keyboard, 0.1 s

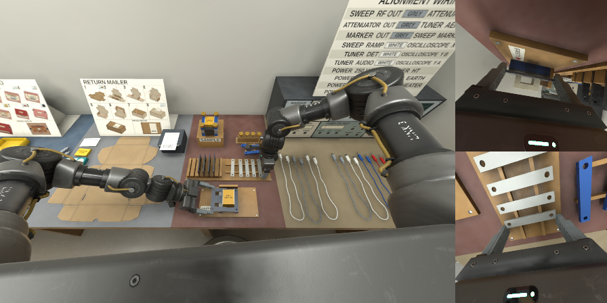R 169 642 370, 0 100 0, 1 0 100, 95. L -70 629 209, 83 56 0, 0 0 100, 95. Base. Head -4 54. Camera 669, 0 81 59, 100 0 0

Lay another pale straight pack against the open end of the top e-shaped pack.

R> r2 x11 L> d6 s1 x11
